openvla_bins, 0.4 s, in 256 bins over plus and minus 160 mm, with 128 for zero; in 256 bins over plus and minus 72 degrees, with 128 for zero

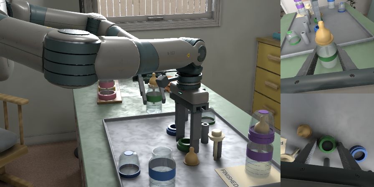R 131 139 915, 2 95 31, -38 -28 88, 67. L 51 23 1179, 12 74 -66, -99 6 -12, 57. Base. Camera 442, -2 -95 -31

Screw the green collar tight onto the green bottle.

128 128 128 128 128 128 93 128 128 128 128 128 128 100 128 128 128
